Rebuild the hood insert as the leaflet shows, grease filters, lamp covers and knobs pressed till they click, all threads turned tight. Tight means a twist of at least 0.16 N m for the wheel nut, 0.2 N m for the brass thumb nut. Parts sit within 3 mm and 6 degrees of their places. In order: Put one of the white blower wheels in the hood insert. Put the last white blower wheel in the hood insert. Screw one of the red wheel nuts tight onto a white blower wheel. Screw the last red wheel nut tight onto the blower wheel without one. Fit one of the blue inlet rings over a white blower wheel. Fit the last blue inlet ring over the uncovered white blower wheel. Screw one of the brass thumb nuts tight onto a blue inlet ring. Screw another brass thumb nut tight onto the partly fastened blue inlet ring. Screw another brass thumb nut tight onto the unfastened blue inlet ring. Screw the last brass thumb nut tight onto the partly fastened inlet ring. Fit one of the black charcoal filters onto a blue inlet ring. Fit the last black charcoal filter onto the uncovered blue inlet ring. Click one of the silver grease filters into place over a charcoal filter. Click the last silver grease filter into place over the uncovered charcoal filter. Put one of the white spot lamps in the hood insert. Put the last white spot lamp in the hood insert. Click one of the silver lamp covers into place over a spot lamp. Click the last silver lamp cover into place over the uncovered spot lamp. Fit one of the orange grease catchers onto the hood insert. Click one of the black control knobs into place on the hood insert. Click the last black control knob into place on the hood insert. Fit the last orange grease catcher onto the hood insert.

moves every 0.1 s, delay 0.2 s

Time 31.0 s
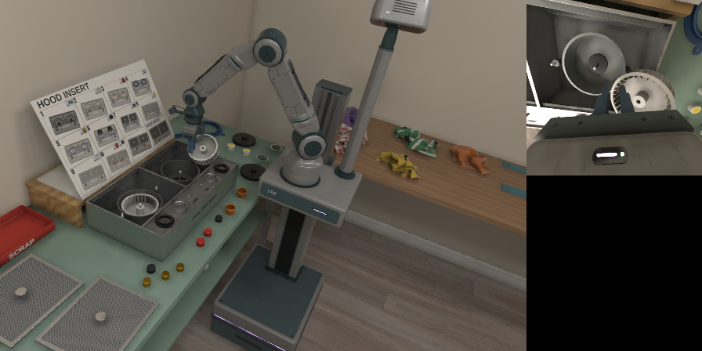C534 R461714586501600500512500599000e519594567

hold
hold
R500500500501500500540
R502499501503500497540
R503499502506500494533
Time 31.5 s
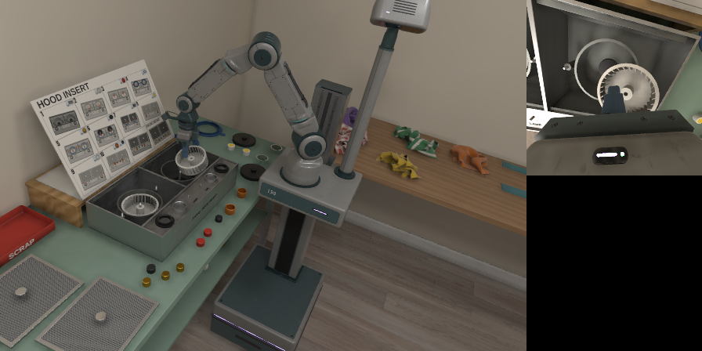C534 R459715584500600500510500599000e519594566

R504498504509500492500
R506498505510500491500
R506497505511500490500
R505497505512500490500
R504497504510500491500
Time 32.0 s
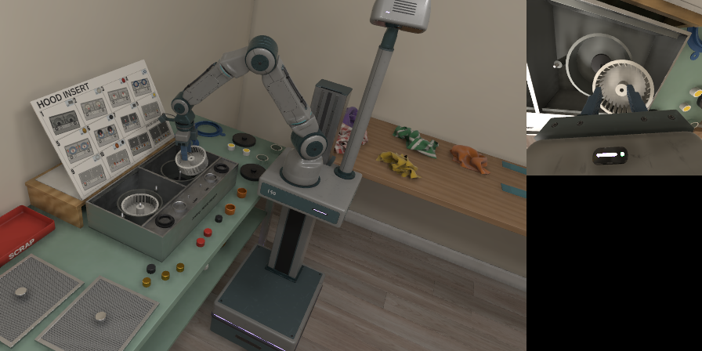C534 R462714586513598513509485598045e516598558

R504497503508500493500
hold
hold
hold
R501504502501500498500
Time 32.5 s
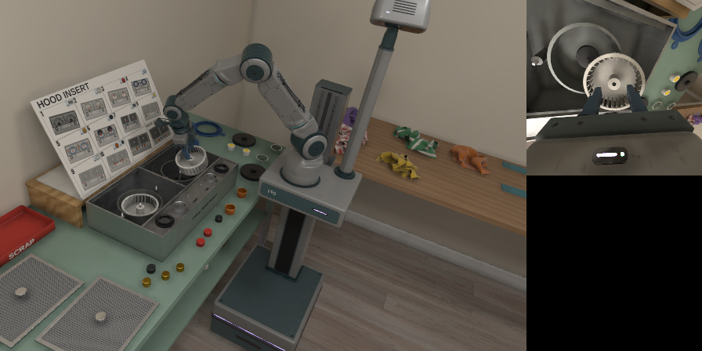C534 R463713588524593527507471595045e513601553

R502509502
R503512503500501498500
R504512504
R504513504500500500500
R504513503
